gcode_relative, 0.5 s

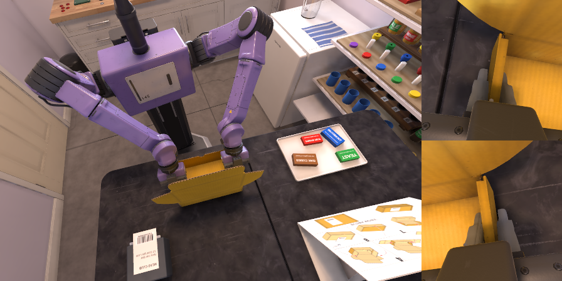R 541 -73 24, 51 -6 -86, -16 -99 -2, 19. L 580 157 26, 52 -9 -85, -17 -98 0, 13. Base. Camera 803 0 760, -50 15 -85, 40 91 -7

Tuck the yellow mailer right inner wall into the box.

T1 G91 G1 X-0.6 Y1.1 Z18.4 A-0.2 B0.3 C-0.2 S9.9
T2 G91 G1 X0.0 Y0.0 Z0.0 A0.0 B0.0 C0.0 S8.6
